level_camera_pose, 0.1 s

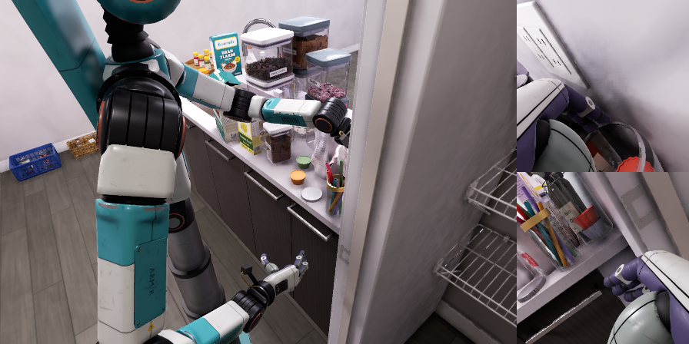R 11 735 568, -1 31 95, 100 0 0, 93, tips 15 -10 122, 21 103 119, 4 105 123, -13 105 119, -28 102 98. L 269 551 679, 3 97 -24, -99 0 -13, 62, tips 15 -9 123, 24 -86 123, 6 -86 123, -8 -29 71, -17 -30 61. Camera 1650, -5 59 80, 100 9 0
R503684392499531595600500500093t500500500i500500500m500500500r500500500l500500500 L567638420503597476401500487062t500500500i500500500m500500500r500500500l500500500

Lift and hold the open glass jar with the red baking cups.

L567636420503597476401500487047t504456486i498522499m500524495r500501496l501499497
